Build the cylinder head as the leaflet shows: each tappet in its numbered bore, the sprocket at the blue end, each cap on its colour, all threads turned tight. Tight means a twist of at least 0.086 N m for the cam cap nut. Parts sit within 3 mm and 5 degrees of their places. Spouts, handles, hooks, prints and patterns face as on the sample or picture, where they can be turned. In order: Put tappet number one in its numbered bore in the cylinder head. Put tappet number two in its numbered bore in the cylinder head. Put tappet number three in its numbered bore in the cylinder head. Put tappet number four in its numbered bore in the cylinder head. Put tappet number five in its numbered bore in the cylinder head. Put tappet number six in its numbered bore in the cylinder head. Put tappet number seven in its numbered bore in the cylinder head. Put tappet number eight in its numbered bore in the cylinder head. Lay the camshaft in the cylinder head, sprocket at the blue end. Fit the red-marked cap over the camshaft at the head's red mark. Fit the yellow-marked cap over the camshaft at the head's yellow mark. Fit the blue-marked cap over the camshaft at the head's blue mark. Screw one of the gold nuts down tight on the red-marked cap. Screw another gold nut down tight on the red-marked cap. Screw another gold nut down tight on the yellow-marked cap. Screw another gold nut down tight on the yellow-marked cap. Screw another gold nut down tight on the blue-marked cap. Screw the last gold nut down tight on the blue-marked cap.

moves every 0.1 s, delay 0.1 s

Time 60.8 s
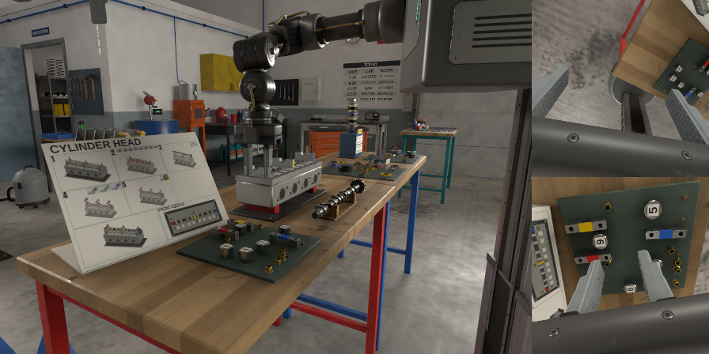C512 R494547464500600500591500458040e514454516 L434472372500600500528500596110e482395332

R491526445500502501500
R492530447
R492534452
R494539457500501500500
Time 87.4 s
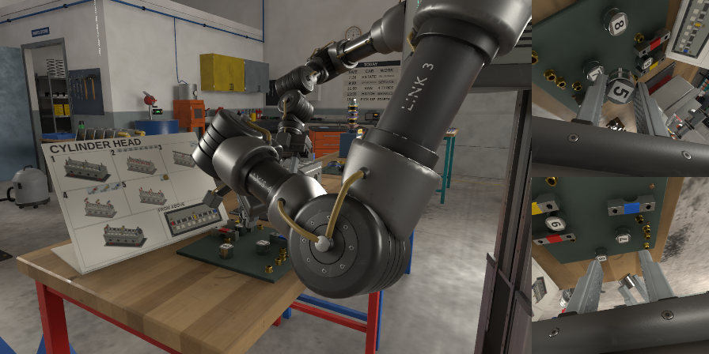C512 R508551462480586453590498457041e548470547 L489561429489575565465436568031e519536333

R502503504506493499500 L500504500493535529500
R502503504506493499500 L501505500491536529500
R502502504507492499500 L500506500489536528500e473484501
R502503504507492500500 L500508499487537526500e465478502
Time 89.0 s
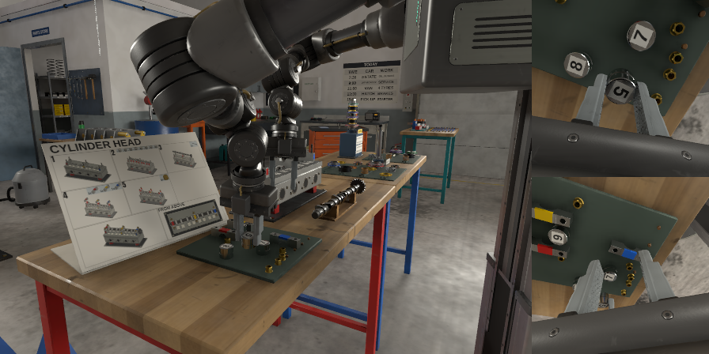C512 R510555468497598481600503501041e529462534 L489574427498599517588510454031e475491359

R501502503506493500500 L501508499490547503500e502487528
R501502503505494500500 L501507500493547501500
R501502503505494500500 L500506500495547501500
R501502503505494500500 L500505500497547500500
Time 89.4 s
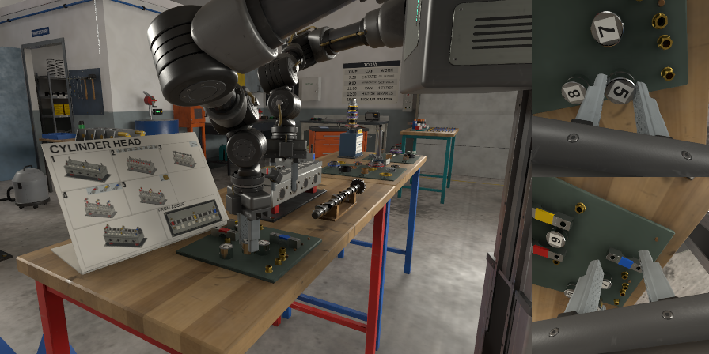C512 R510556469499599488599502510041e526461530 L489577427500600503546503411031e476486370

R501502502505494500500 L500504500498547500500
R501503502504495499500 L500503501500546500500
R501503502504496499500 L501502500500543500500
R501502502503496500500 L501501500501539500500
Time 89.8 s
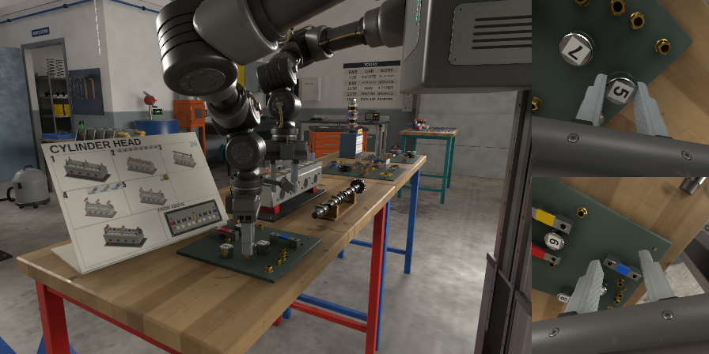C512 R511557470500600495598501518041e523461527 L489579427500600500485500401031e476482375

R501502502503496500500 L500501500500531500500
R501502502503496500500 L500500500500523500500
L500499501500512500500
hold
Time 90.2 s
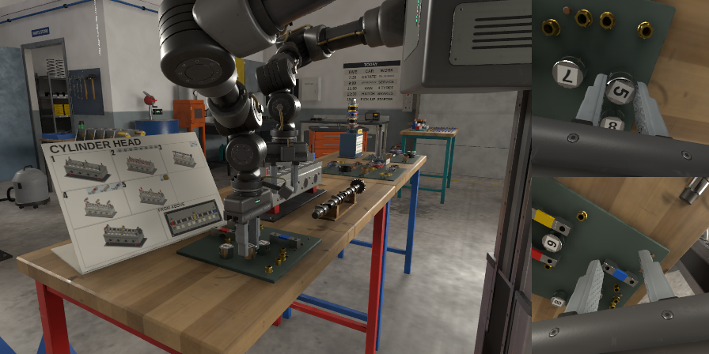C512 R511558471500600499597500523041e521461525 L489580427500600500445500416031e476479377

L501500499500501500500
L500500499
hold
L500501500
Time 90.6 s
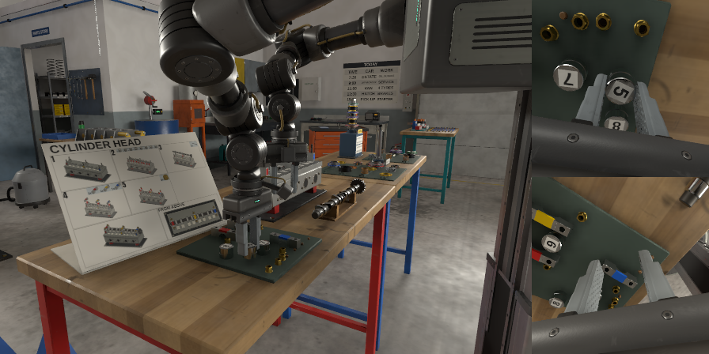C512 R511558471500600499597500523041e521461525 L489580427500600500441500419031e475479377

L500502499
L500503499
L500504499
L500505500
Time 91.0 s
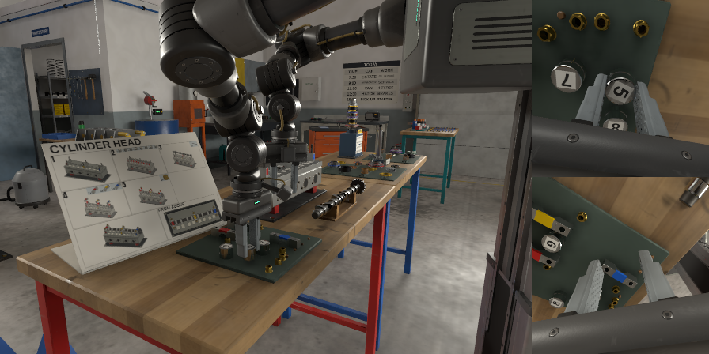C512 R511558471500600499597500523041e521461525 L489581427500600500442500419031e476480377

L501505500
L500505501
L500505500
L500504500
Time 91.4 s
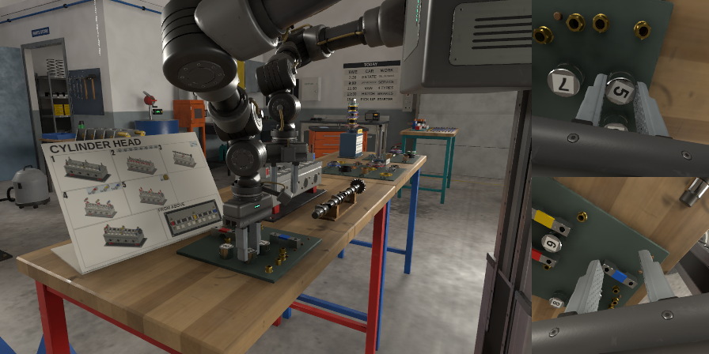C512 R511558471500600499597500523041e521461525 L489583427500600500442500419031e476481377

hold
hold
L501501500500500500511
hold
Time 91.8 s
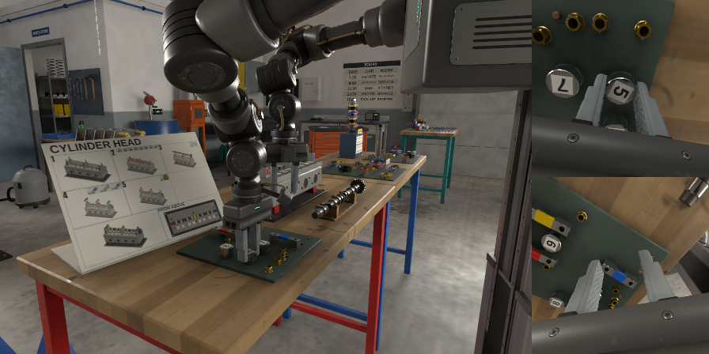C512 R511558471500600499597500523041e521461525 L489583427500600500442500419031e476481377

hold
hold
L500494500
L500483500
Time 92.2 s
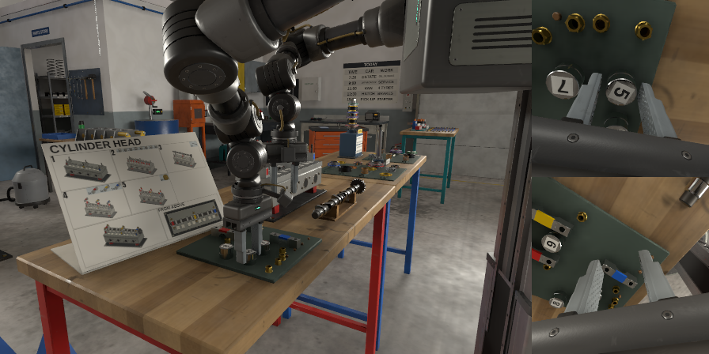C512 R511558471500600499597500523041e521461525 L490583427500600500442500419042e476482377

L498469497500502500500
L497457492500507500500
L495451484500511500500
L492448477500513500500
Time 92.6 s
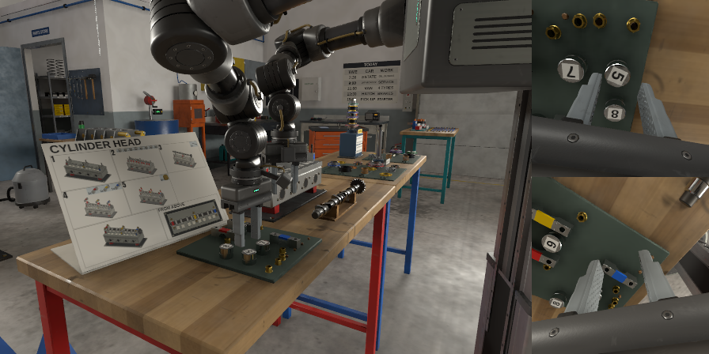C512 R511558471500600499597500523041e521461525 L489571425500600500437500422042e473475375

L490450472500514500500
L489452469500514500500
R500497499500499500500 L488453467499514499500e489455469
R499493498500497500500 L488455466499513499500e492448468
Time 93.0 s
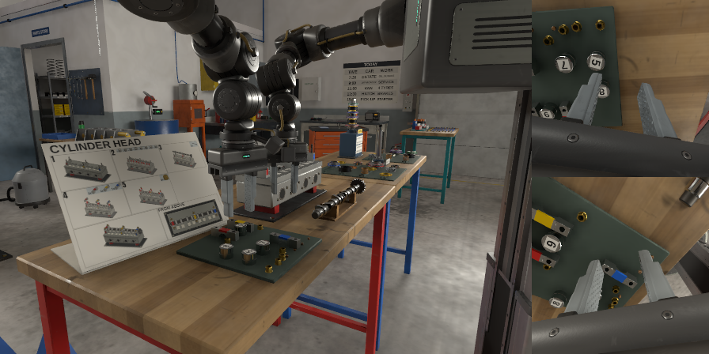C512 R511558471500600499597500523041e521461525 L485552415499600501424500435042e467460364

R498490495500496500500 L487454465499514500500
R497491491501496500500 L488457464500514500500
R494493485501495500500 L487456464500513500500
R490497478500494500500 L487457463500513499500
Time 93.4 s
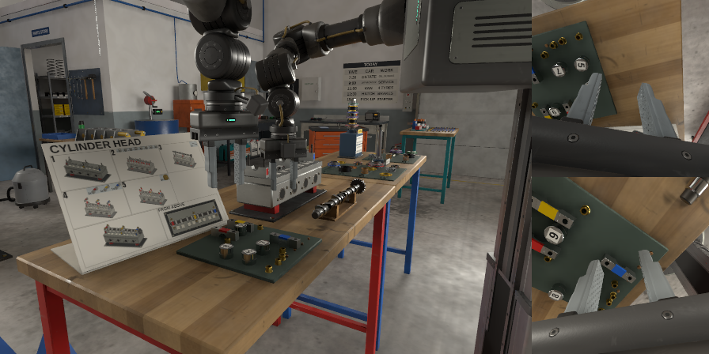C512 R510555469500600500596500528041e519459523 L480535401499600500414500450042e465442351

R486501470500491500500e482499472 L486457463499513499500e508457457
R483505464500489500500e479502464 L486458462499514499500e513453459
R481509461500488500500e479506459 L487459462499513500500e516458458
R481513459500488500500e482511458 L487459461500513500500e518466455
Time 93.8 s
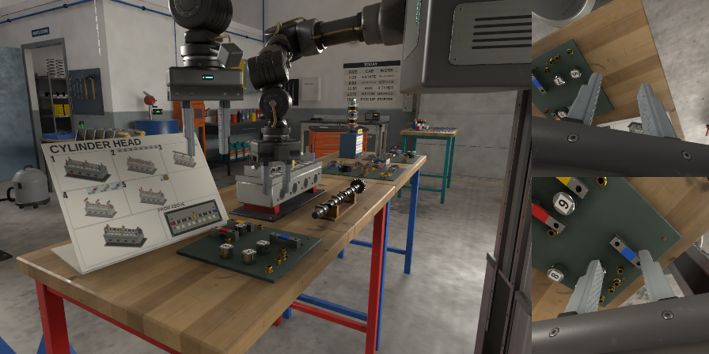C512 R504556458501600500592499540041e513459513 L475519387500600500406500466042e467426334

R481516459500488501500e484512457 L486461460500513500500e519475454
R480517459500487501500 L484463458500514500500e521477454
R481519461500488501500 L486472462500512500500e521479463
R482520462500488500500 L490484471499508500500e516483476
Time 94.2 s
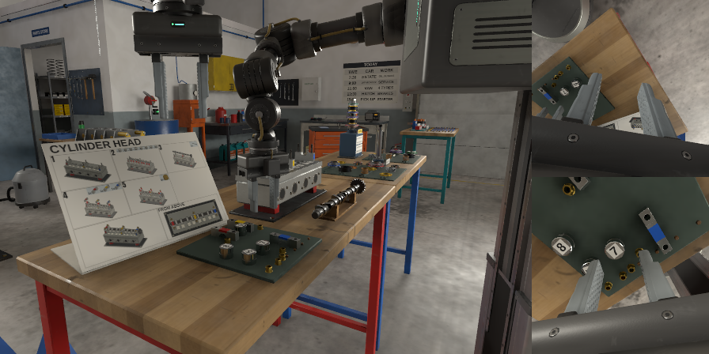C512 R497562442500600500584500554041e506463496 L469504372500600501401500483042e474415316

R485522467500489500500 L494495483499505500500e509492487
R486523471500489500500 L497501491e503499493
R489521479500491501500 L497506495500502500500
R493519486500493501500 L498512496500503500500
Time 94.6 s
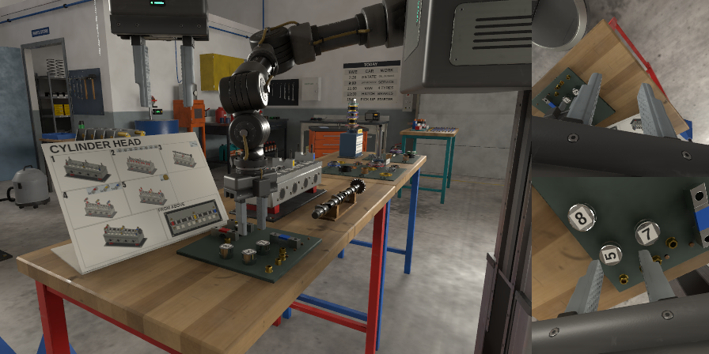C512 R491571429501600501575499566041e503469481 L467502365500600500401500489042e479411309

R496515492500495501500 L499512497500503500500
L500507499
hold
hold
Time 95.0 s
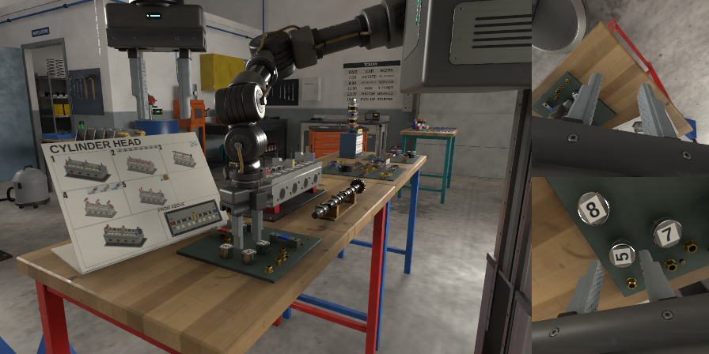C512 R489575426500600501571499570041e503472475 L466505364500600500400500492042e478414308

hold
hold
hold
R501506500500499500500
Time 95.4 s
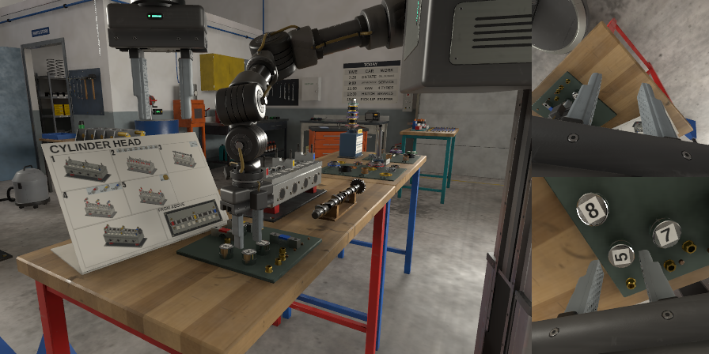C512 R490575427500600501571500570041e503472475 L467505364500600500400500492042e478414308

R502512500500498500500
R502514500
R501511500
R500508500
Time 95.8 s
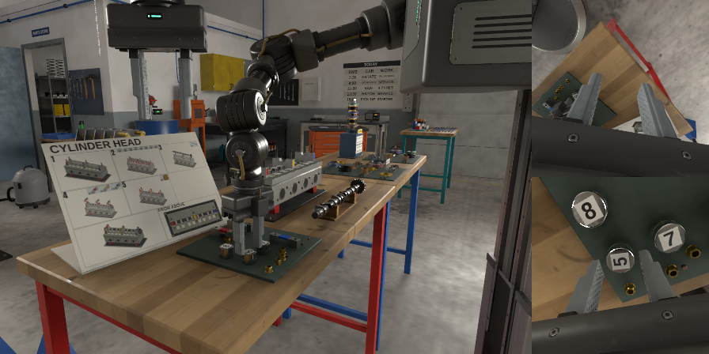C512 R490579427500600501570499571041e504475474 L467505364500600500400500492042e478414308

R500506500
hold
hold
R501500500
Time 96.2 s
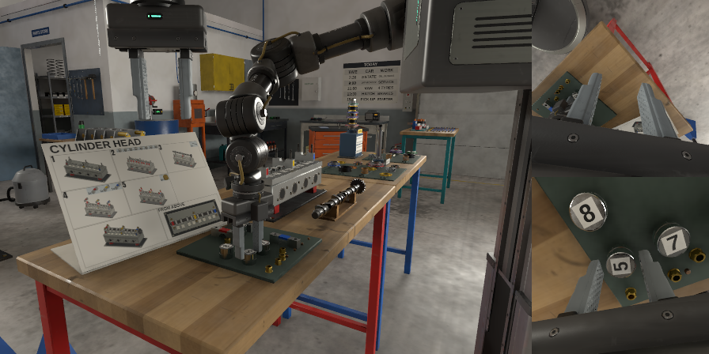C512 R490581427500600501570500571041e504477474 L467505364500600500400500492042e478414308

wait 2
R500500500500500500460
R500500500500500500460
R500500500500500500460
hold
R500500500499500500469
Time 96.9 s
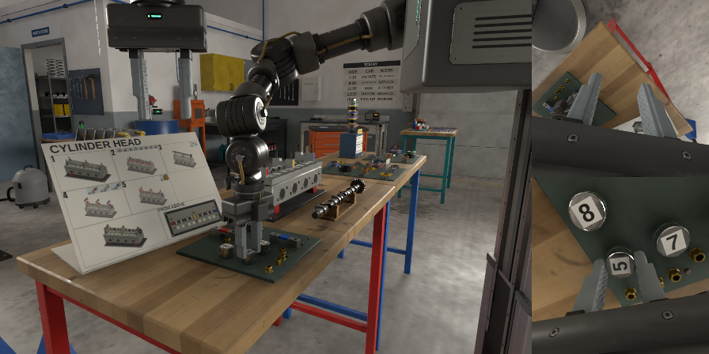C512 R490581427500600501570500571031e505477474 L467505364500600500400500492042e478414308

hold
R500496501
R500488501500501500500
R501479507500503500500
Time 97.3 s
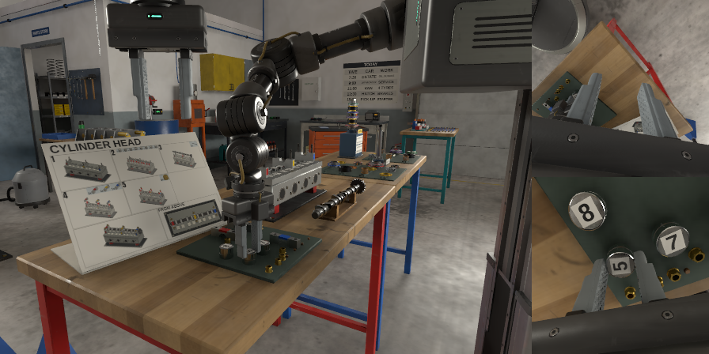C512 R490581427500600500570500571031e505477475 L467505364500600500400500492042e478414308

R504473518500506500500
R507470533501509500500
R510469544500512500500
R511471551500513500500e508476553
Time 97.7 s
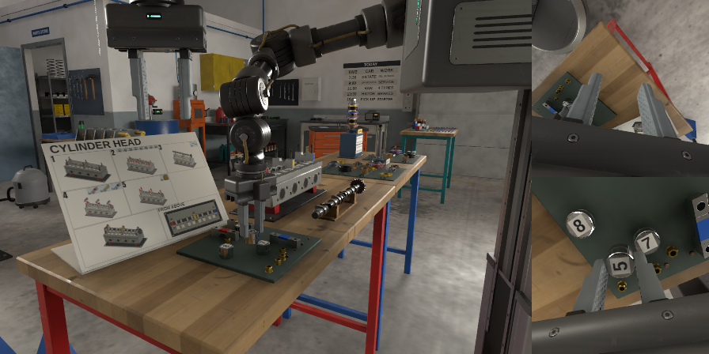C512 R492570435500600500576500565031e504470483 L467505364500600500400500492042e478414308

R511472555500513499500
R511473555500513499500
R511473554500513499500
R512474554500513500500
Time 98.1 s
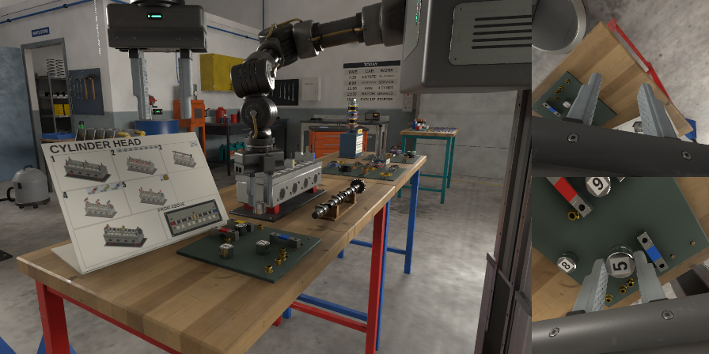C512 R496560455500600500586500551031e508462504 L467505364500600500400500492042e478414308

R512474554500513500500e527475550
R512474554500513500500
R511473555500513499500
R511473555500513499500
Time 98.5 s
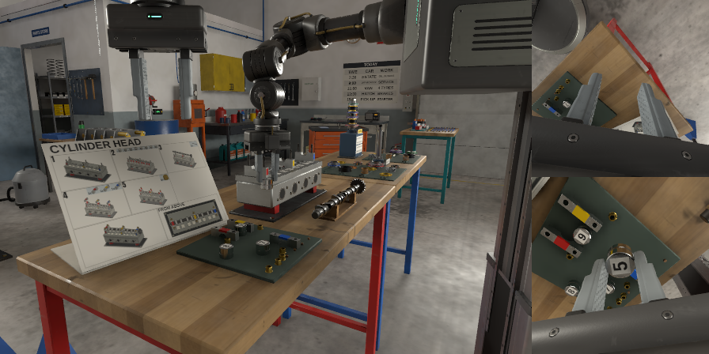C512 R500550476499600500594501535031e519453523 L467505364500600500400500492042e478414308

R511473555500513500500
R511474555501513500500
R511475555501513500500
R512476555500513499500e543482529
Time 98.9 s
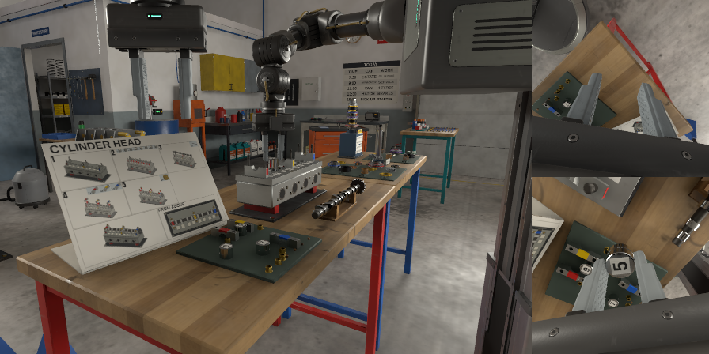C512 R505540497500600500598500518031e535445540 L467505364500600500400500492042e478414308

R512477555500513500500e545484527
R512479556500514500500e545486524
R512481557501513500500
R512483558500513500500
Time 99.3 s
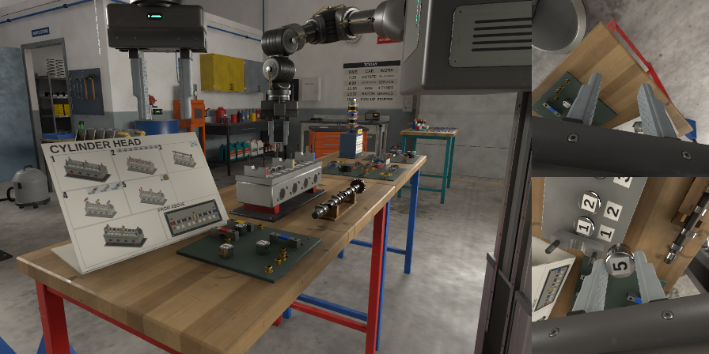C512 R509531518500600500600500500031e552439551 L467505364500600500400500492042e478414308

R512486558500513500500
R512491559500514500500
R512498559501513500500
R511508556501513500500e522504507
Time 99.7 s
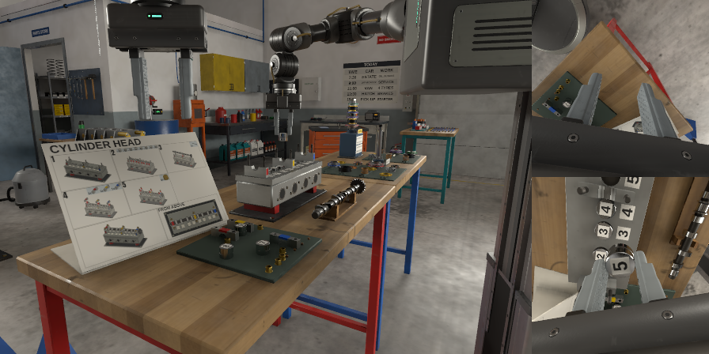C512 R514526541500600499599500483031e568438557 L467505364500600500400500492042e478414308

R510519549501512500500
R507532538501512500500
R505545524501512500500
R502547513501511500500
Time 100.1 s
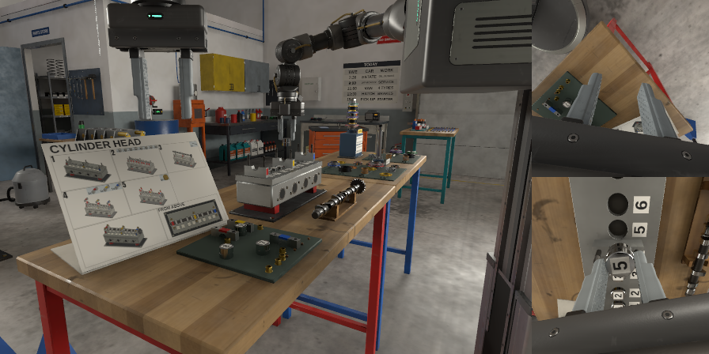C512 R518535558500600500594500467031e574442559 L467505364500600500400500492042e478414308

R501541505500509500500
R500527501500505500500
hold
hold
